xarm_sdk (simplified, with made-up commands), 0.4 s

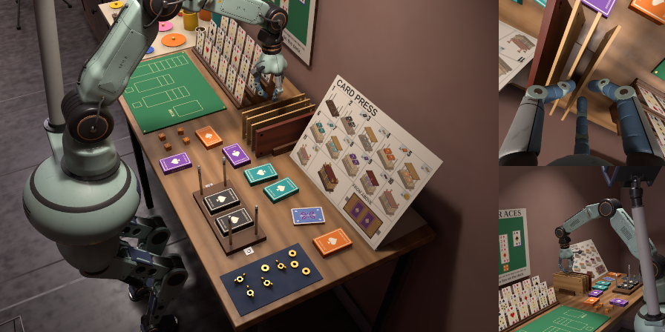R 519 -33 156, -2 -12 -99, 5 99 -12, 24, tips 0 -20 147, 17 10 146, -17 10 146. Base. Camera -105 -1112 1079, 32 63 -71, 89 -45 0
arm.set_servo_cartesian([519.4, -32.9, 156.0, -172.9, -0.9, 177.3])
arm.set_gripper_position(142)
arm.move_thumb(0.0, -19.9, 146.6)
arm.move_index(16.6, 10.1, 146.1)
arm.move_middle(-17.5, 10.2, 146.1)
base.move(0.0, 0.0, 0.0)

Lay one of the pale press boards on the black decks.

arm.set_servo_cartesian([528.9, -25.5, 146.4, -173.1, -0.5, 179.3])
arm.set_gripper_position(145)
arm.move_thumb(0.0, -20.1, 146.7)
arm.move_index(16.9, 10.4, 146.2)
arm.move_middle(-17.7, 10.4, 146.2)
base.move(0.1, 0.0, 0.0)
